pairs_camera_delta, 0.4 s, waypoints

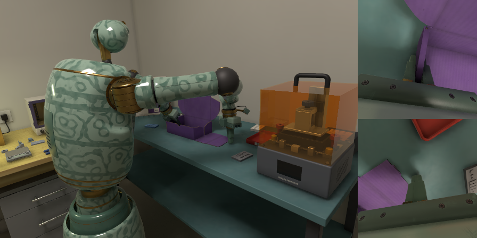R 244 102 1067, 9 97 21, 40 16 -90, 0. L -3 31 1346, 49 62 62, 69 17 -71, 9. Base. Camera 435, -7 -96 -28

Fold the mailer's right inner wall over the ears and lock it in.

R: position x=+0 y=+12 z=+4 rotation rx=-0.1 ry=+0.1 rz=-0.2 grip=+1 | L: position x=+0 y=+2 z=+2 rotation rx=+0.4 ry=+0.0 rz=-0.1 grip=-3
